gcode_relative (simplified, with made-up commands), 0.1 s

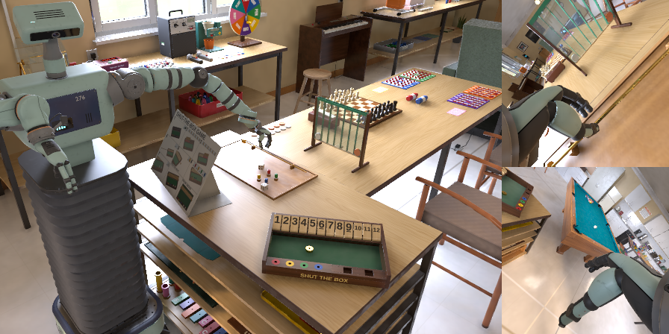R 434 -174 381, 0 0 -100, 100 0 0, 81, tips 13 -10 103, 20 89 104, 5 90 105. L 175 819 50, 0 0 -100, -2 -100 0, 21, tips 13 -23 104, 20 -56 105, 6 -56 105. Base. Camera 1453 -456 973, -64 59 -50, 68 74 1

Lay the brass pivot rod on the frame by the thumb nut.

T2 G91 G1 X1.3 Y0.4 Z-2.5 A0.0 B0.0 C0.3 S21.1
